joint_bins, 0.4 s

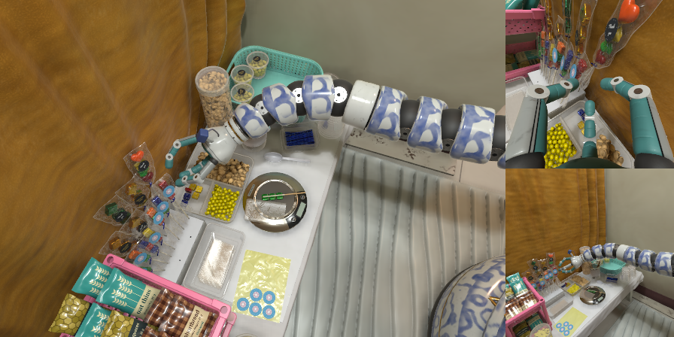R joints -8 23 -6 5 57 -18 39, 960 324 439, 32 87 -38, 83 -45 -32, 38, tips 0 -27 147, 24 13 146, -23 14 146. Torso joints 16. Camera 570 471 1185, 32 -32 -89, -74 -67 -3

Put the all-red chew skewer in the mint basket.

123 131 127 123 136 131 117 69 128 128 128 128 128 128 128 128 128 128
